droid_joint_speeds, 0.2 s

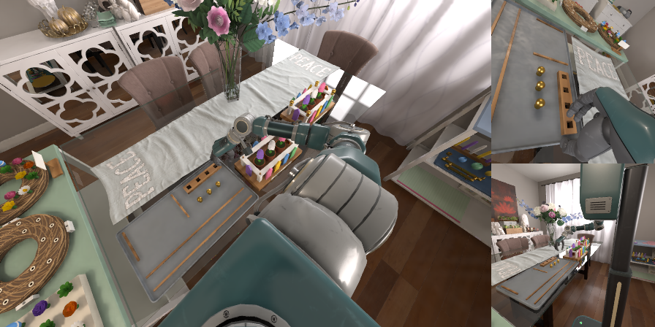R joints 3 59 -22 103 82 -53 -46, 428 -255 117, -1 0 -100, 53 85 0, 34, tips 15 22 125, 24 70 125, 6 71 125, -10 40 66, -22 39 59. Torso joints 810. Base. Head -46 60. Camera 98 -53 754, 34 -35 -87, -72 -69 0

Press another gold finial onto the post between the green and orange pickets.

[0.08, -0.34, -0.30, 0.13, -0.60, 0.07, 0.41, 0.65, 0.000, 0.000, 0.000, 0.000, 0.000, 0.000, 0.000, 0.000, 0.000, 0.000, 0.000, 0.000, 0.000, 0.000, 0.000, 0.000, 0.000, 0.000, 0.00, 0.00, 0.00]
